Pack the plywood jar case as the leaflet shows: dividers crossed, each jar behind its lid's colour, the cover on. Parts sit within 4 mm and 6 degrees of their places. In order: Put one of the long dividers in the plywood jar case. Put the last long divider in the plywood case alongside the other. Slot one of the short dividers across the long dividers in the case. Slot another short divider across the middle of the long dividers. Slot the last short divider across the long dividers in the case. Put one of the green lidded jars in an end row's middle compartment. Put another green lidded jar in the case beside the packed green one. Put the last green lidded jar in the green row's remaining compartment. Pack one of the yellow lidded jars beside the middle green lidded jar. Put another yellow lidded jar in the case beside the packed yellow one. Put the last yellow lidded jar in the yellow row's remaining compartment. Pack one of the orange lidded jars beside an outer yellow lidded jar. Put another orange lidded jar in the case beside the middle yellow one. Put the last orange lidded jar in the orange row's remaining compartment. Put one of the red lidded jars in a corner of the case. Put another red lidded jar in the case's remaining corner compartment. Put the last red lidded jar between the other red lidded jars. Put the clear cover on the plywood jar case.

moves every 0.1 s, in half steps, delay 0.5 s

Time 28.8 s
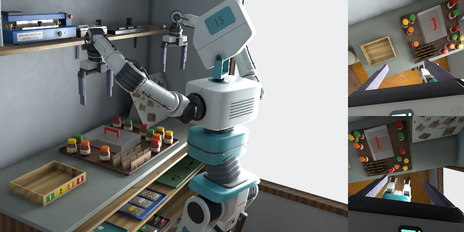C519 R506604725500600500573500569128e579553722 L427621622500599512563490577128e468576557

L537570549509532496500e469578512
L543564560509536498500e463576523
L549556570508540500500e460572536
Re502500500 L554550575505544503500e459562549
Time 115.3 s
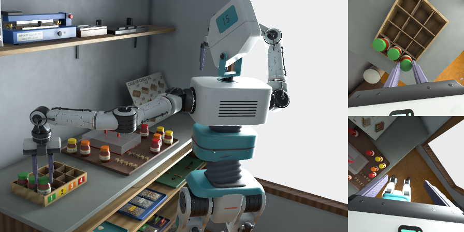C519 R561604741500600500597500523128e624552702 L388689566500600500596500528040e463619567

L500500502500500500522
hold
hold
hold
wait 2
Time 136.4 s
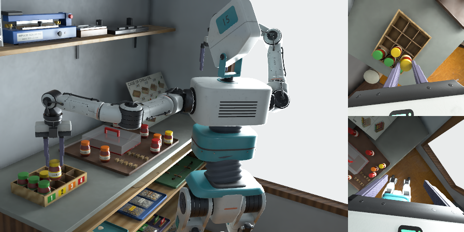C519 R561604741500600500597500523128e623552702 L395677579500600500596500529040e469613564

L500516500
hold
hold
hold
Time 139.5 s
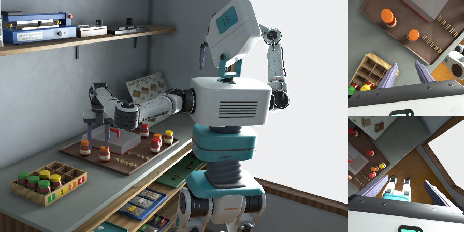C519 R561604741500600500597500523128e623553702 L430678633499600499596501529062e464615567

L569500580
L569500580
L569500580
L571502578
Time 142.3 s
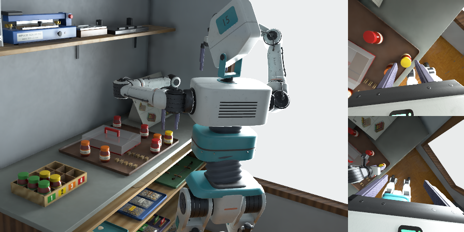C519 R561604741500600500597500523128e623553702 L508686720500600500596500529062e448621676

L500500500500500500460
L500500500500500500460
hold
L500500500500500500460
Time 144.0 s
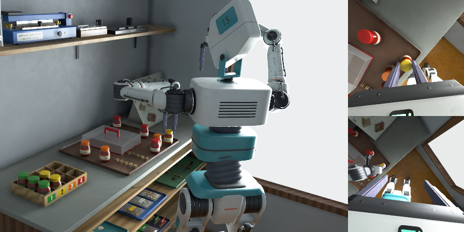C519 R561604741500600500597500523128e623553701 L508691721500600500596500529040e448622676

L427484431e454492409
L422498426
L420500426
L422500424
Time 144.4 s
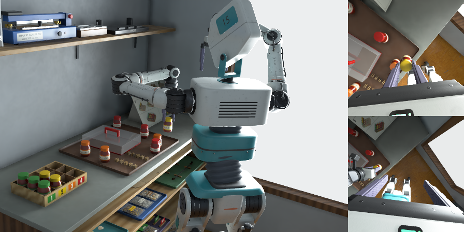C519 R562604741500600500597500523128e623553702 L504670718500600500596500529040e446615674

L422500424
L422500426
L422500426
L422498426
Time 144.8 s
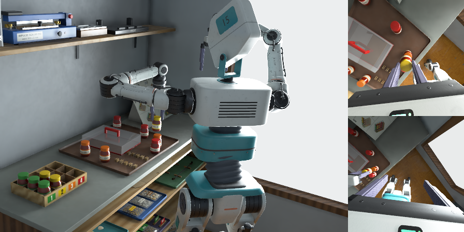C519 R561604741500600500597500523128e623553702 L490667705500600501596500529040e436613654

L422498426
L422500426
Re502500500 L419500428e539510402
L419498428e541512413
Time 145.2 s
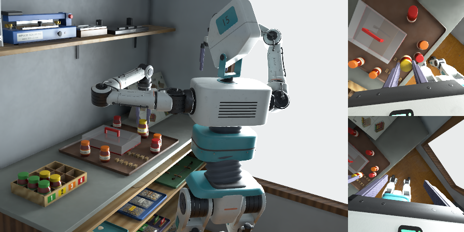C519 R561604741500600500597500523128e623553702 L471667686500600500596500529040e432615627

L422500426e543502421
Re498498500 L423500427e548478428
L422498426e548468437
L420498426e541482451
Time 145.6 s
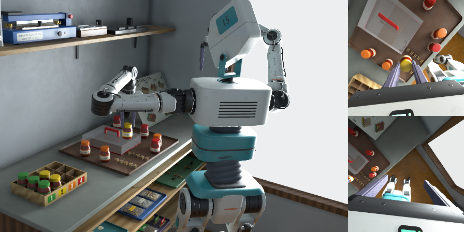C519 R561604741500600500597500523128e623553702 L454667670500600500596500529040e437616601

L421498428e535496460
L421498428
L422500426e525478477
L422500426e520474484
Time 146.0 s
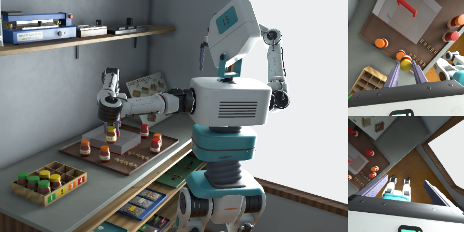C519 R561604741500600500597500523128e623553702 L439667656501600500596499529040e447615583

L421498428e510488492
L421498428e500500500
L421500428
L421500428
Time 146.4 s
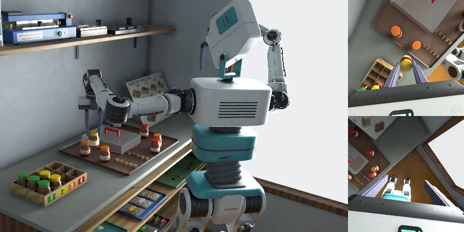C519 R561604741500600500597500523128e623553702 L419666638501600500596499529040e455612574

L421500428
L419500428
L419500428
L421500430
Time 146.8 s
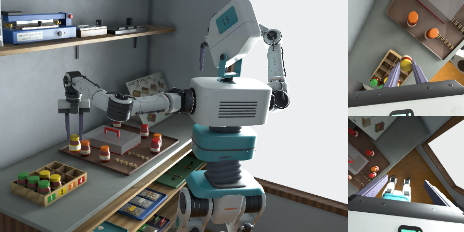C519 R561604741500600500597500523128e623553702 L402666621501600500596499529040e458609572

L427504438
L448516456
L468526475
L484518490
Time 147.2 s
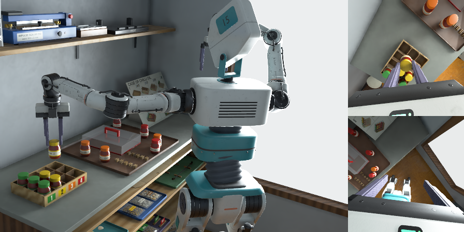C519 R561604741500600500597500523128e623553702 L385666605501600500596499529040e454609576

hold
hold
hold
L502522500
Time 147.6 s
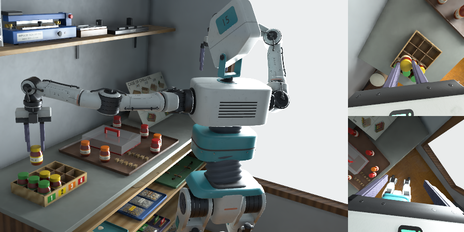C519 R561604741500600500597500523128e623553702 L372669593501600500596499529040e446609585

L502546500
L502556502
L500558502
L500556500
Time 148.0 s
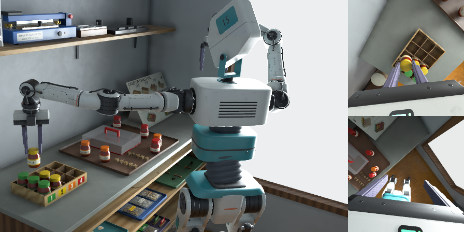C519 R561604741500600500597500523128e623553702 L370670592500600500596500529040e445610587

L500552500
L500542500
L500530500
L500514500
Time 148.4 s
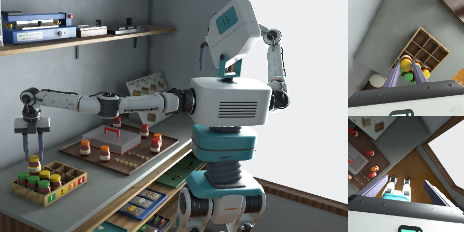C519 R561604741500600500597500523128e623553702 L371680592500600500596500529040e446613586

hold
L500500500
hold
L500502500500500500522
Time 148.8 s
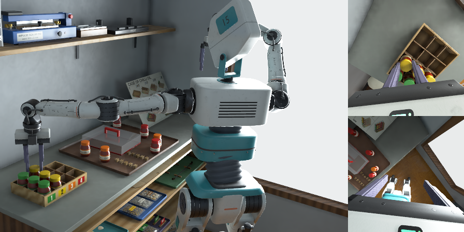C519 R561604741500600500597500523128e623553702 L371691592500600500596500529040e445617586

hold
hold
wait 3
L500496500
L500476500
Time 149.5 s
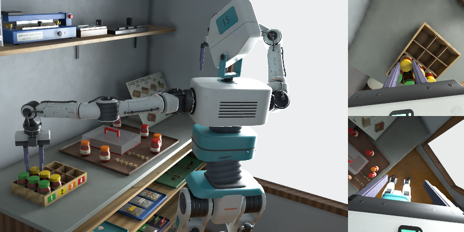C519 R562604741500600500597500523128e623553702 L371692592500600500596500529040e445617586

L504456503
L515440515
L528436530
L549458551
L565486569
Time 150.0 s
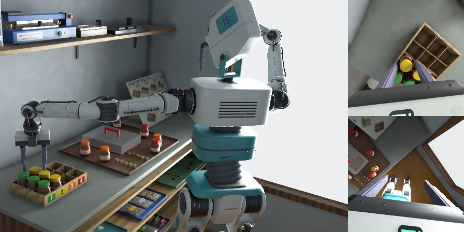C519 R561604741500600500597500523128e623553702 L371692592500600500596500529062e445617586

L571500578
L573502579
L573502579
L573502579e508506491
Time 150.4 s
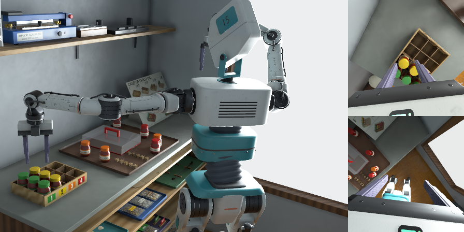C519 R561604741500600500597500523128e623553702 L374680596500600500596500529062e448613583

L573502579
L573502581
L573502581
L573500581
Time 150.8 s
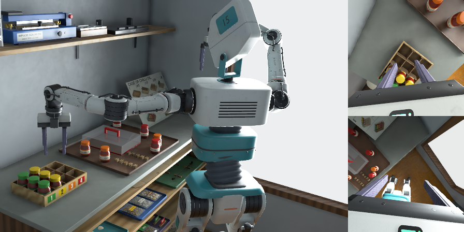C519 R561604741500600500597500523128e623553702 L386678609499600499596501529062e454611575

L571500578e482506517
L571502578e477508524
L570502576e474506527
L565506569e473502531
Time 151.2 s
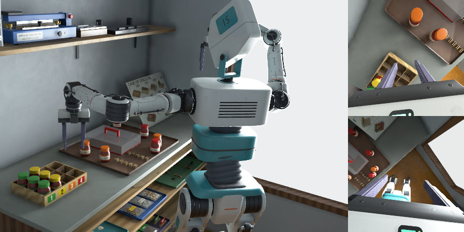C519 R561604741500600500597500523128e623553702 L404678628499600499596501529062e456611574

L547516551e478500526
L527526528e486504518
L512518513
hold
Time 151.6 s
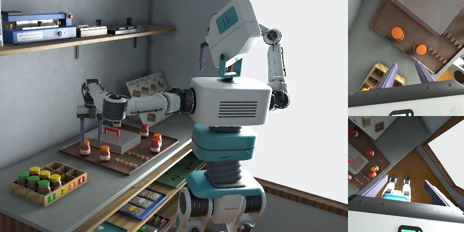C519 R561604741500600500597500523128e623553702 L418678643499600499596501529062e452612578

hold
L500500500
L500502500
L500514500
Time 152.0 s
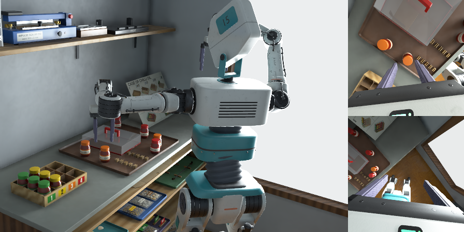C519 R561604741500600500597500523128e623553702 L430681657500600499596501529062e447612584

L502526498
L504536499
L502540500
L500532500
L500520500
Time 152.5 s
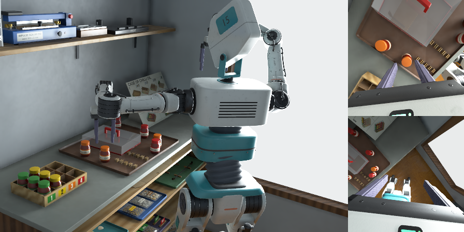C519 R561604741500600500597500523128e623553702 L431682657500600500596500529062e447612584

L500510500
hold
hold
L500500500500500500460
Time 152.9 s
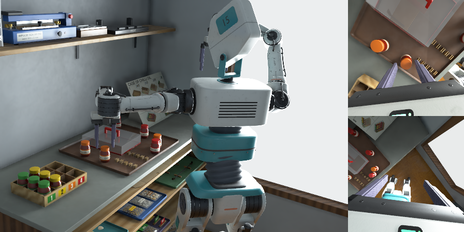C519 R561604741500600500597500523128e623553702 L431690657500600499596500529062e446612585

L500500500500500500460
L500500500500500500460
hold
L500500500500500500460
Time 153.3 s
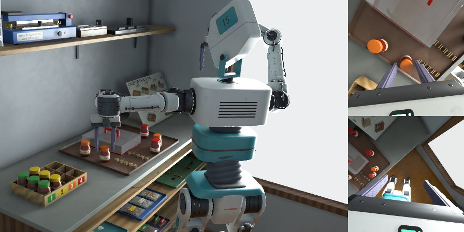C519 R561604741500600500597500523128e623553702 L431693657500600500596500529062e446612585

L500500500500500500460
hold
hold
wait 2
L500478500
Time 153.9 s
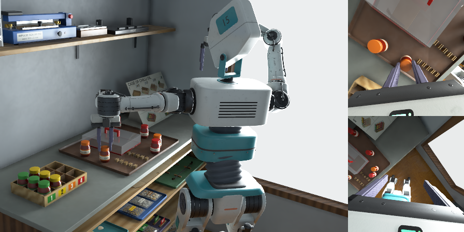C519 R561604741500600500597500523128e623553702 L431693657500600500596500529040e446612585

L500454500
L500428500e506504489
L496410497e503506495
L483408484500500500500e506506489
L466420468e508502489
L448450448e517502479
L432478435
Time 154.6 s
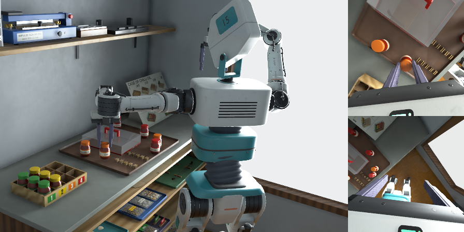C519 R561604741500600500597500523128e623553702 L431686657500600500596500529040e447611584

L427494431
L425498429
L425500427
L425500427e508502491
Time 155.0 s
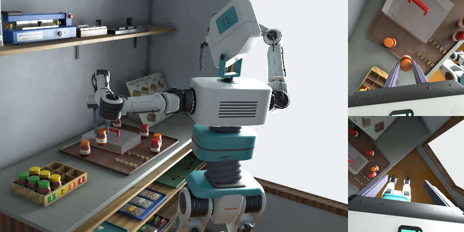C519 R561604741500600500597500523128e623553702 L426668652500600500596500529040e448613582

L425500429e500504500
L427500429
L427500429
L425500429
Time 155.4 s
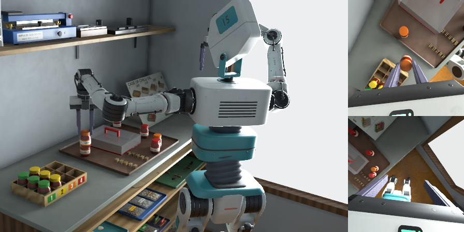C519 R561604741500600500597500523128e623553702 L412666639501600500596499529040e453612577

L427500431
L433504439
L452516455
L470524475
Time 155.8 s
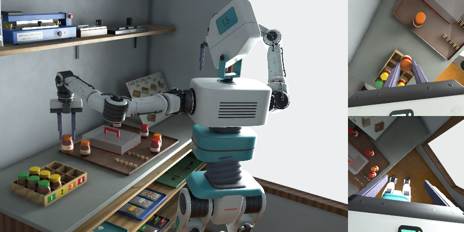C519 R561604741500600500597500523128e623553702 L394666621501600500596499529040e453612576

L486516491
hold
L500500500
hold
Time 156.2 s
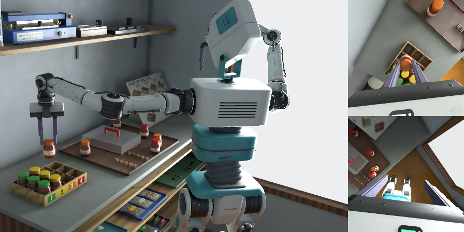C519 R561604741500600500597500523128e623553701 L380667607501600501596499529040e450611581

L502504500
L504522501
L504542501
L502554500
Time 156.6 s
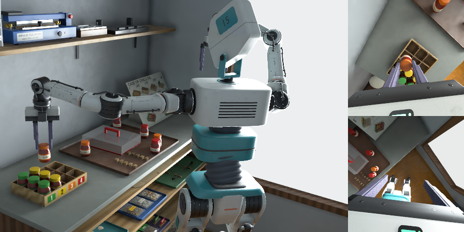C519 R561604741500600500597500523128e623553701 L377670605500600500596500529040e448612582

L500558500
L500558500
L500554500
L500542500
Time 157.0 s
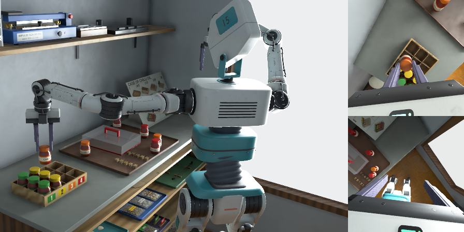C519 R561604741500600500597500523128e623553701 L377674604500600500596500529040e449612582

L500530500
L500516500
hold
hold
